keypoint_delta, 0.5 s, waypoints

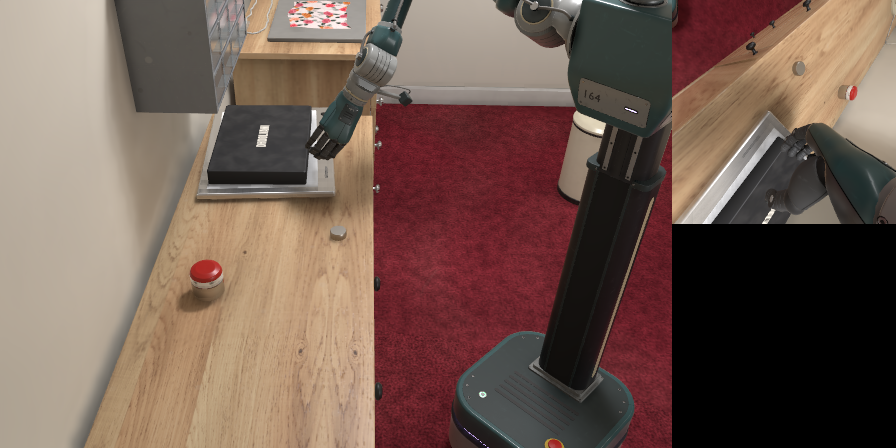R -23 796 1366, -47 69 55, -25 49 -84, 58, tips 15 10 124, 21 83 125, 4 83 125, -12 84 121, -28 86 109. Camera 911, 0 60 80, 100 0 0

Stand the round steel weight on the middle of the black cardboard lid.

R482494400599573452539523478t500500500i500500500m501499500r500499500
